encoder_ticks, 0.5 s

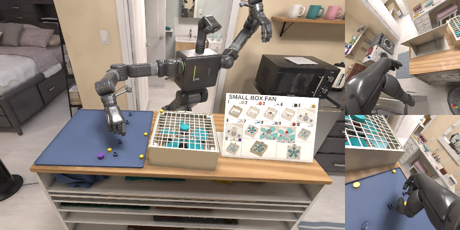R joints 89 94 -78 77 105 -64 -26, 411 -622 87, -1 1 -100, 99 12 -1, 15, tips 17 26 106, 17 68 108, 6 44 74, -10 40 66, -22 39 60. L joints 17 136 47 104 133 -92 42, 261 238 442, 0 0 -100, -100 0 0, 96, tips 15 12 123, 21 -106 124, 4 -106 125, -13 -107 122, -28 -104 102. Torso joints 268. Base. Camera 1130 -682 640, -76 34 -55, 39 92 3
3061,3119,1162,2929,3240,1318,1753,15,17,26,106,17,68,108,6,44,74,-10,40,66,-22,39,60,2245,3594,2588,3227,3565,996,2531,96,15,12,123,21,-106,124,4,-106,125,-13,-107,122,-28,-104,102,268,0,0,2048

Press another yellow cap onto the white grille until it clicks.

3001,3073,1137,2822,3149,1436,1925,15,17,26,107,17,68,108,6,43,74,-10,40,66,-21,39,60,2245,3593,2588,3227,3566,995,2531,96,15,12,123,21,-106,124,4,-106,125,-13,-107,122,-28,-104,102,268,0,0,2048
